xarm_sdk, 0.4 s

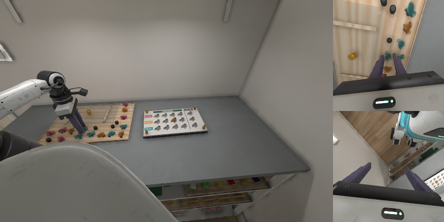R 292 -231 383, 0 0 -100, 0 100 0, 128. L 160 663 25, 0 0 -100, -42 -91 0, 33. Base. Head 43 39. Camera 133 58 485, 57 53 -63, 68 -73 0
right.set_servo_cartesian([292.3, -231.5, 383.1, 180.0, 0.1, 179.9])
right.set_gripper_position(850)
left.set_servo_cartesian([159.8, 663.1, 25.3, -179.7, 0.0, -24.9])
left.set_gripper_position(219)
base.move(0.0, 0.0, 0.0)
head.move(43.0, 39.0)

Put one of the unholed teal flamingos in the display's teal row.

right.set_servo_cartesian([292.5, -231.4, 383.1, 180.0, 0.1, 179.9])
left.set_servo_cartesian([159.8, 663.1, 26.7, -179.9, 0.0, -25.0])
left.set_gripper_position(0)
base.move(-0.1, 0.0, 0.0)
